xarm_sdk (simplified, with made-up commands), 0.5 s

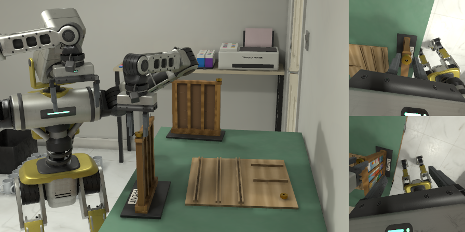R 340 30 375, 0 0 -100, 0 -100 0, 110. L 388 203 282, 0 0 -100, -55 -84 0, 33. Base. Camera 1708 -159 762, -90 33 -30, 34 94 -1
right.set_servo_cartesian([340.0, 30.2, 374.6, -179.9, 0.0, 0.0])
right.set_gripper_position(850)
left.set_servo_cartesian([388.0, 203.2, 282.4, -179.8, 0.1, -33.4])
left.set_gripper_position(256)
base.move(0.0, 0.0, 0.0)

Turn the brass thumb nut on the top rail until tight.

right.set_servo_cartesian([340.0, 30.5, 374.6, -179.9, 0.0, 0.0])
left.set_servo_cartesian([388.3, 203.3, 282.6, -179.8, -0.1, 29.3])
